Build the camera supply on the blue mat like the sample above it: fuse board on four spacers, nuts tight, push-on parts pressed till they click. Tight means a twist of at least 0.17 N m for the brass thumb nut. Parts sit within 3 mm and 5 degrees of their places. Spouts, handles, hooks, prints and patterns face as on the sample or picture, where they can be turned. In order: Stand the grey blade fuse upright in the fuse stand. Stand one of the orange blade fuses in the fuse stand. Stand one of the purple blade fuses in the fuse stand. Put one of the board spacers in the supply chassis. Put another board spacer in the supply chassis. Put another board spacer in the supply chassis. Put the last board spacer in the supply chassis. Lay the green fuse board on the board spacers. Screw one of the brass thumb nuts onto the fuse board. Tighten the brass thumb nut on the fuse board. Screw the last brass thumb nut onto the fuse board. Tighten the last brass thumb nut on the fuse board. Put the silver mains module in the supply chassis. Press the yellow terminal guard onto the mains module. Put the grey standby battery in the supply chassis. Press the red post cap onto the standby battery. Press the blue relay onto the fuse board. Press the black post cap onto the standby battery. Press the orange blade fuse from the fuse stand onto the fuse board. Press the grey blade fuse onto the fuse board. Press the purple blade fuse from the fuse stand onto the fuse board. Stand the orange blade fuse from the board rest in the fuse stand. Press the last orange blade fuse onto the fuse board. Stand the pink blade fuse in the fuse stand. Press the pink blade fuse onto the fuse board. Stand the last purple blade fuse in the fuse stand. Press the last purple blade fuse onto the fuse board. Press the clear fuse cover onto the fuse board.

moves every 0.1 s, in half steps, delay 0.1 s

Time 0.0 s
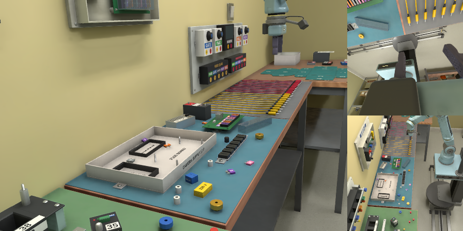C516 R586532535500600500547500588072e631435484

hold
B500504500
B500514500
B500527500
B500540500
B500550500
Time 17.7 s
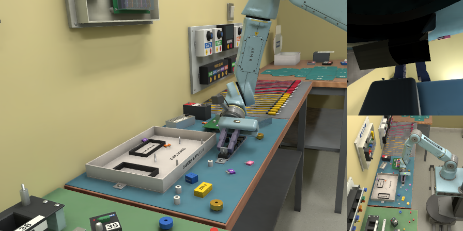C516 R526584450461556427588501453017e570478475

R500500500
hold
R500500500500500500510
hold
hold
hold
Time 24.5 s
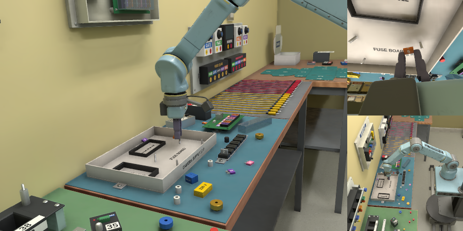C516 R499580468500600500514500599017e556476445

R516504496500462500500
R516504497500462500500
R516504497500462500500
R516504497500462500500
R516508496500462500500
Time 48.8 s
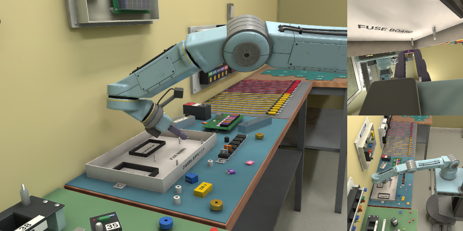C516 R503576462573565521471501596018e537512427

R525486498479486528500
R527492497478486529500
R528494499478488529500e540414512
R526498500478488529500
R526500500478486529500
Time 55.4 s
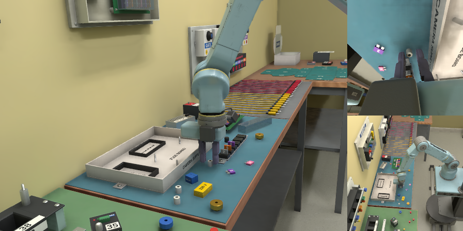C516 R519587436500600500412500547022e560465432

hold
hold
R500500500500500500478
hold
hold
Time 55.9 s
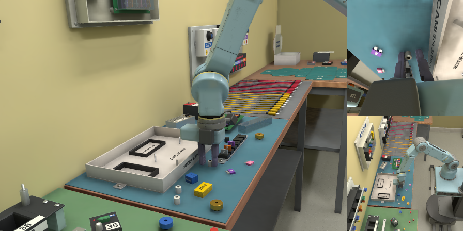C516 R519588437500600500412500547018e559466432

hold
hold
hold
hold
hold
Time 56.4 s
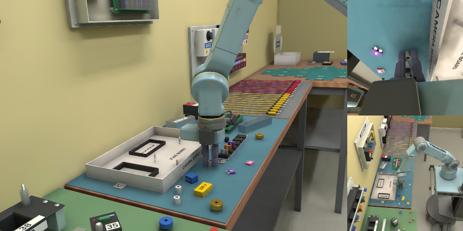C516 R519588437500600500412500547011e559466432

R500490500
R498476501
R489454500
R473442498
R444454495
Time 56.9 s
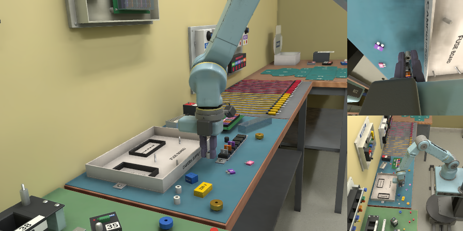C516 R517581437500600500412500547011e562463432

R420476495
R422500494
R438516496
R462522497
R482520499
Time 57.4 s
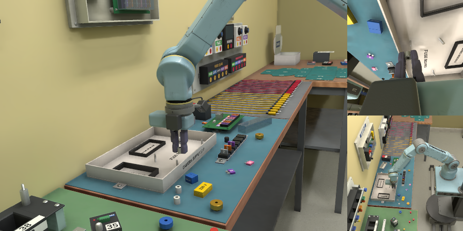C516 R499579435500600500412500547011e557469431

R496512500
hold
hold
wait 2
R501504502
R501508502
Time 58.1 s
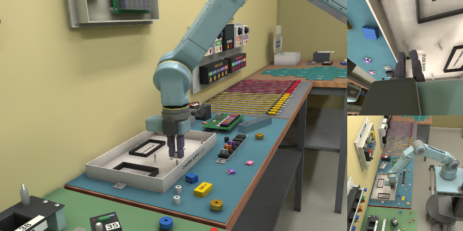C516 R498581435500600500412500547011e555471431

R500510500
R499510498
R500512500
R500512500
R500510500
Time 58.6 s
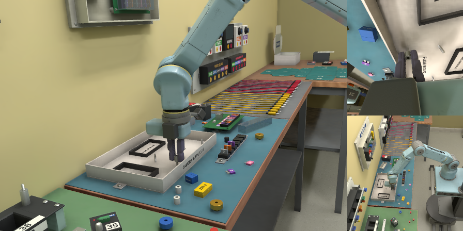C516 R498583435500600500412500547011e554473431

R500510500
R500512500
R500512500
R500512500
R500508500
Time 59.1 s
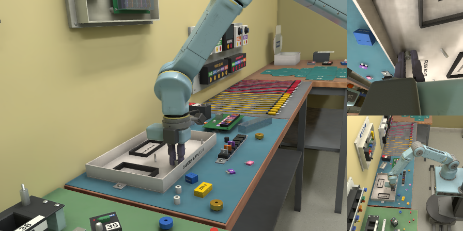C516 R498586435500600500412500547011e553475431

hold
hold
R500502500500500500510
hold
hold
hold
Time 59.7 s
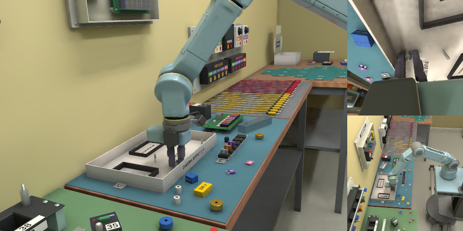C516 R498588435500600500412500547019e552476431

hold
hold
R504498498
R506496498
R504486498
R502476499
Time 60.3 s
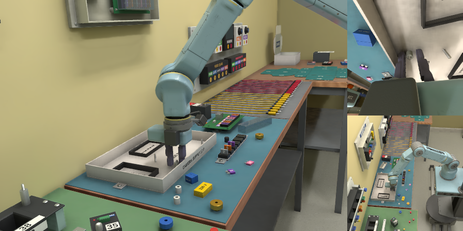C516 R499587435500600500412500547022e553475431

R501464497
R500456489
R499460461
R499470431e509480449
R499486409
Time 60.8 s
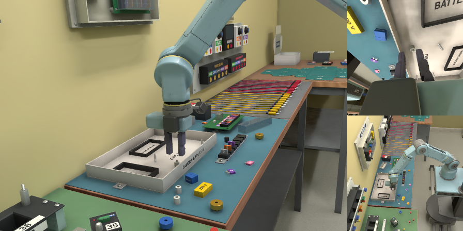C516 R499577429500600500412500547022e557469428

R497498401
R498506399
R498510399
R498516414
R499524431
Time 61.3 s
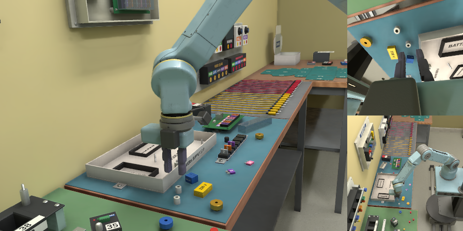C516 R498577402500600500412500547022e556469411

R500524459
R499520481
R498512496
hold
hold
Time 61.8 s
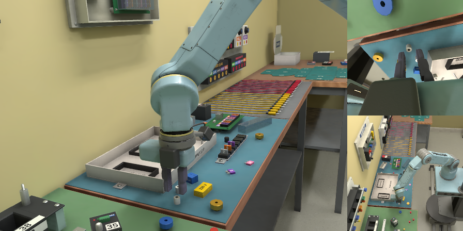C516 R498582394500600500412500547022e554473405

hold
R500520500
R500538500
R498532501
R496514502
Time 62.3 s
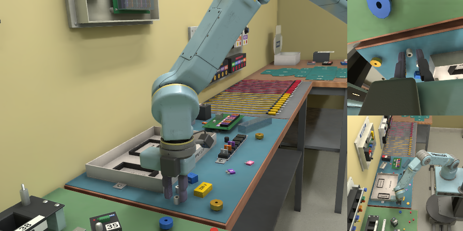C516 R498587394500600500412500547022e553476405

hold
hold
R500500500500500500478
hold
hold
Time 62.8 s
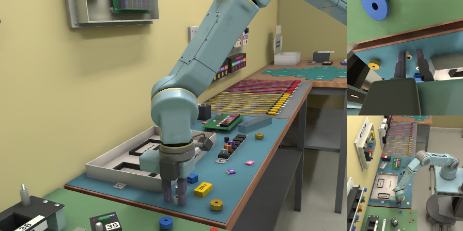C516 R498588395500600500412500547019e552477405

hold
hold
hold
hold
hold
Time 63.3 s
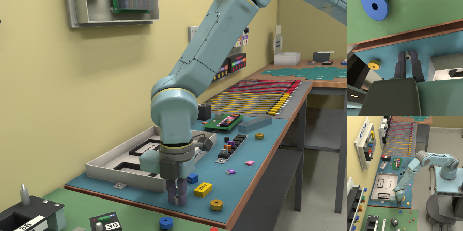C516 R498588395500600500412500547011e552477405

R500488500
R500476500
R501462502
R498456505
R494462526
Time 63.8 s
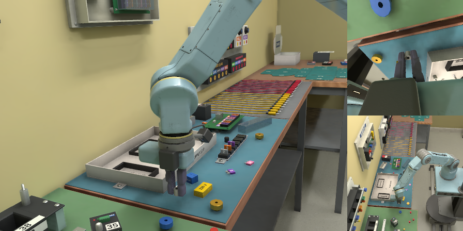C516 R498582395500600500412500547011e554474405

R485472552
R479486578
R475496595
R473502600
R472502603
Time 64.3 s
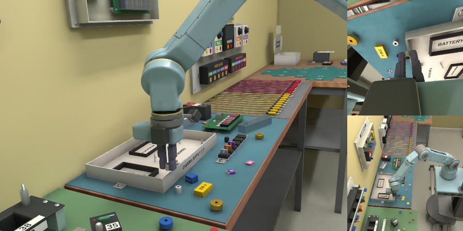C516 R493577414500600500412500547011e554472416

R473502600
R472502599
R475504589
R480506576
R488510549
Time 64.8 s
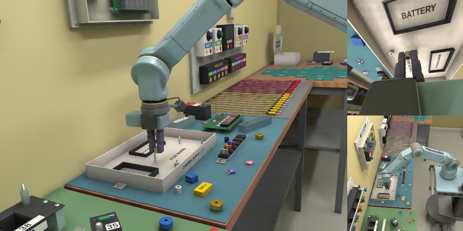C516 R485578440500600500412500547011e551478432

R494512526
R498508510
hold
hold
hold
R500502500
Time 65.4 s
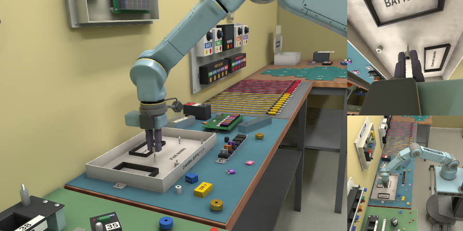C516 R484580445500600500412500547011e550481436

R500504500
R500508500e498504494
R500510500e498506494
R500512500e497506497
R500512500
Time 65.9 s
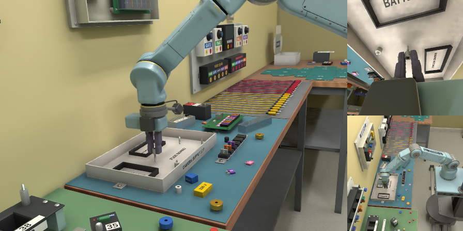C516 R484581445500600500412500547011e549482435

R500512500
R500512500
R500510500
R499510498
R500512500
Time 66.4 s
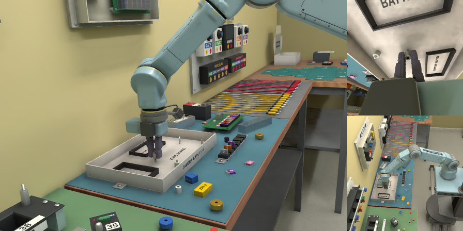C516 R484585445500600500412500547011e548484435

R500512500
R500510500
R500510500
hold
R500502500
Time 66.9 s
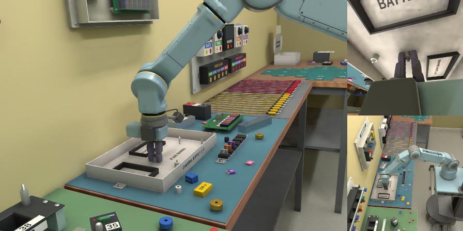C516 R484587445500600500412500547011e547485436

hold
hold
R500502500500500500510
hold
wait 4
R504498498
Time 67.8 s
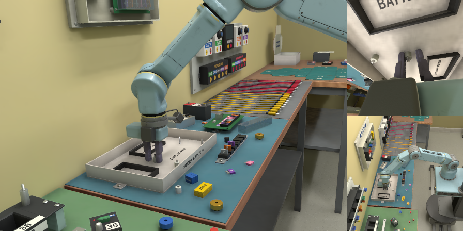C516 R484587445500600500412500547021e547486436

R506496498
R503486497
R501476497500502500500
R503468492500510500500
R505466485500520500500
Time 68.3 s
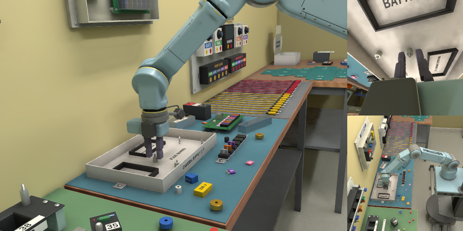C516 R485584444500600500412500548021e548483435

R506470474500528500500
R509476466500532500500
R513484460500534500500
R513486460500536500500
R513490458500536500500
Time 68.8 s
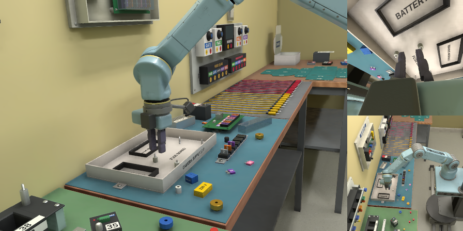C516 R488577436500600500430499571021e551476428

R511492459500536500500
R511494459499534498500
R512494460499536498500
R513494458500536500500
R513496458500534500500
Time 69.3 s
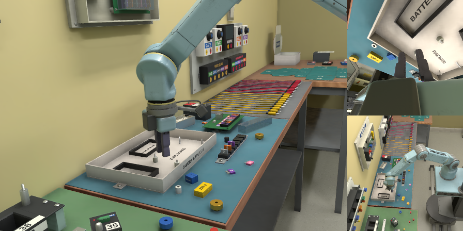C516 R491575425500600500458500591021e553473418

R513498458500534500500
R511500459500536500500
R513500458500536500500
R513504458500536500500
R512510460500534500500
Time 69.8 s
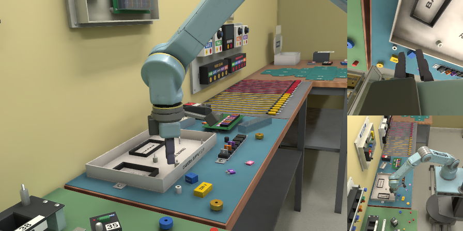C516 R494574413499600500491500600021e556470407

R512516460499534498500
R508524468499530498500
R506530478500524500500
R503528488500518500500e494518474
R502518495500510500500e497514482
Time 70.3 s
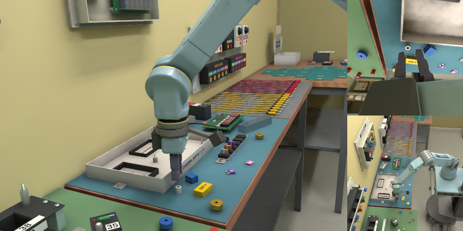C516 R496580405500600500519500598021e556473399

R502508499500504500500e498506494
Re498502501
R500500500
hold
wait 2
R500520500
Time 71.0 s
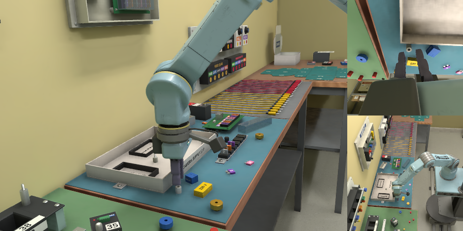C516 R497582404500600500522500598021e555475396

R500538500
R499532503
R502514504
hold
hold
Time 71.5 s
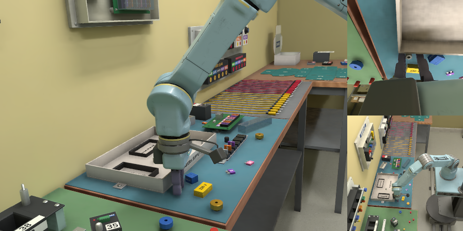C516 R497588405500600500522500598021e553478397

hold
R500500500500500500479
hold
hold
hold
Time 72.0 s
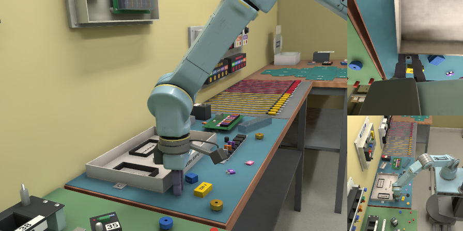C516 R497588405500600500522500598012e553478397

hold
hold
hold
hold
R501486502
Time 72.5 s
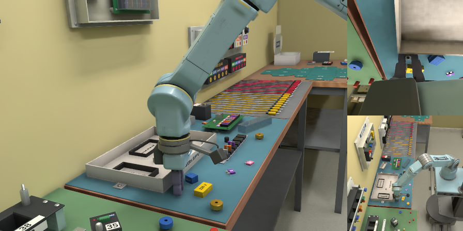C516 R497588405500600500522500598011e553478397

R500470506
R508456529
R517452556
R523460581
R528478597
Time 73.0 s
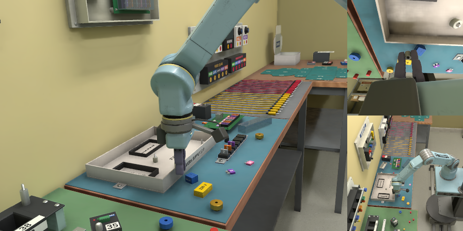C516 R499578413499600500522500598011e556472401

R528492603
R529500605
R529504605502500499500
R529506605
R529504605
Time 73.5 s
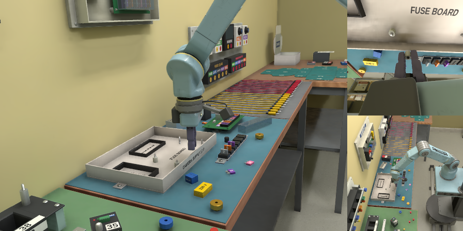C516 R507577442500600500522500598011e558466419

R529504605
R527506595
R522508578
R515512552
R510514528
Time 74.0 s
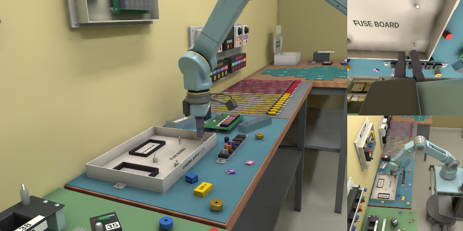C516 R514579467500600501522499598011e560467436

R503508512
hold
R500500500
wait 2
R500502500501500502500
R500506500
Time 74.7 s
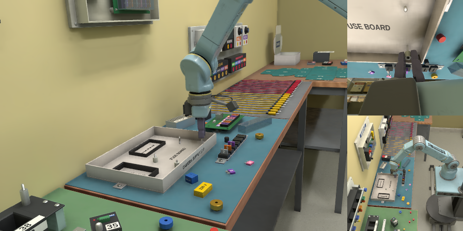C516 R515581469500600501522499598011e559468439

R500510500
R500512500
R500510500
R500510500
R500512500
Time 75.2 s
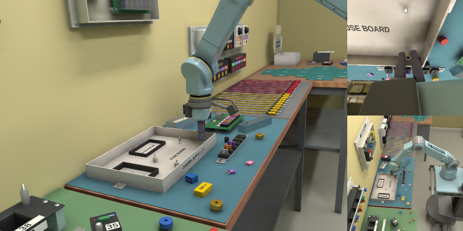C516 R515583469499600501522499598011e559469439

R500512500
R500512500
R500512500
R500510500
R500510500
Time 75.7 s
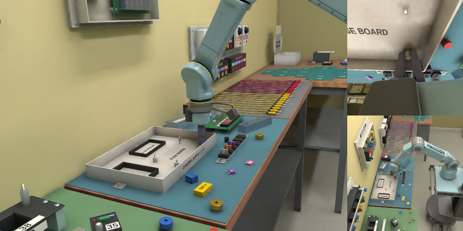C516 R515586469500600501522499598011e557471440

hold
hold
R499502498500500500510
hold
hold
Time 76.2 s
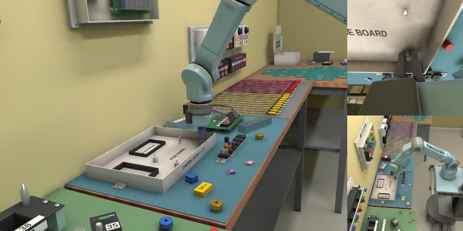C516 R515587469499600501522499598012e557472440

hold
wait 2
R499498498
R498496496
R500486496
R498474501
